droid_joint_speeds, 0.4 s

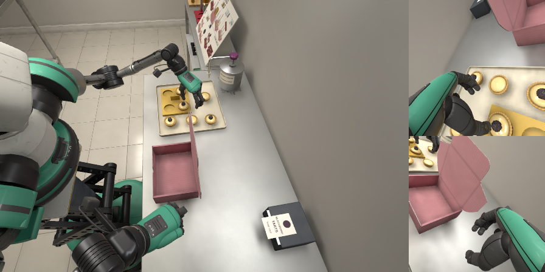R joints 76 93 -49 132 100 -63 12, 407 -248 176, 1 9 -100, 86 50 5, 38, tips 15 20 124, 24 73 125, 6 74 125, -10 40 66, -22 39 60. L joints 41 47 -12 102 70 -87 -21, 532 274 73, 1 0 -100, -72 70 0, 63, tips 15 -7 125, 24 -86 126, 6 -86 125, -10 -40 65, -22 -39 59. Torso joints 230. Base. Camera 470 -378 740, 11 56 -82, 99 -16 3

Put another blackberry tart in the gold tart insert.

[0.00, 0.00, 0.00, 0.01, 0.00, 0.00, 0.00, 0.60, 0.000, 0.000, 0.000, 0.000, 0.000, 0.000, 0.000, 0.000, 0.000, 0.000, 0.000, 0.000, 0.000, 0.000, 0.000, 0.52, -0.43, -0.41, -0.53, -0.29, 0.06, 0.00, 0.32, 0.000, 0.000, 0.000, 0.000, 0.000, 0.000, 0.000, 0.000, 0.000, 0.000, 0.000, 0.004, 0.000, 0.000, 0.000, 0.000, 0.000, 0.000, 0.000]
